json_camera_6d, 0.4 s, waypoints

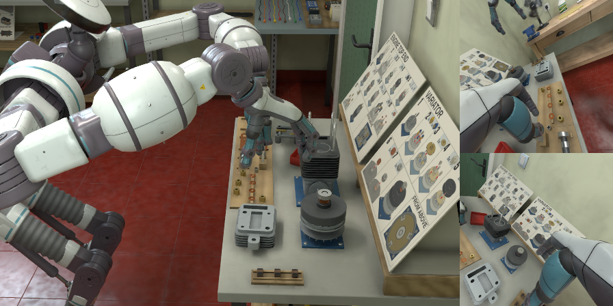R 100 4 1227, 1 87 49, 96 -16 25, 111, tips 21 -8 153, 30 124 155, 6 124 155. L 81 -21 1668, 1 87 49, -29 -47 83, 8, tips 22 -38 153, 23 -78 155, 8 -54 93. Base. Camera 896, -1 -87 -49
{"right": {"position": [0.100, 0.004, 1.227], "rotation": [-0.291, -0.469, 0.834, 0.957, -0.156, 0.246], "gripper": 0.111, "thumb": [0.021, -0.008, 0.153], "index": [0.030, 0.124, 0.155], "middle": [0.006, 0.124, 0.155]}, "left": {"position": [0.081, -0.021, 1.668], "rotation": [-0.958, 0.152, -0.244, -0.288, -0.470, 0.835], "gripper": 0.008, "thumb": [0.022, -0.038, 0.153], "index": [0.023, -0.078, 0.155], "middle": [0.008, -0.054, 0.093]}, "base": [0.000, 0.000, 0.000]}

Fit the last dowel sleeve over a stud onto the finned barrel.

{"right": {"position": [0.099, 0.004, 1.227], "rotation": [-0.289, -0.469, 0.835, 0.957, -0.156, 0.244], "gripper": 0.111, "thumb": [0.021, -0.007, 0.154], "index": [0.030, 0.124, 0.155], "middle": [0.006, 0.124, 0.155]}, "left": {"position": [0.080, 0.040, 1.703], "rotation": [-0.957, 0.153, -0.246, -0.289, -0.466, 0.836], "gripper": 0.008, "thumb": [0.022, -0.038, 0.153], "index": [0.023, -0.078, 0.155], "middle": [0.008, -0.054, 0.093]}, "base": [0.000, 0.000, 0.000]}
